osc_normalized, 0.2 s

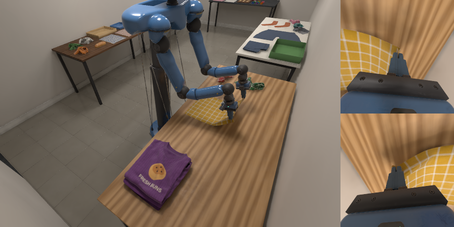R 595 -147 936, 27 0 -96, -96 1 -27, 2. L 598 135 936, 28 0 -96, 96 0 28, 3. Base. Camera 753 -1081 1798, -43 59 -68, 83 56 -4

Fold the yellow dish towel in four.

[0.001, 0.000, -0.002, 0.000, 0.000, 0.000, 1.00, 0.000, 0.000, 0.000, 0.000, 0.000, 0.000, 1.00, -0.038, 0.000, 0.000]
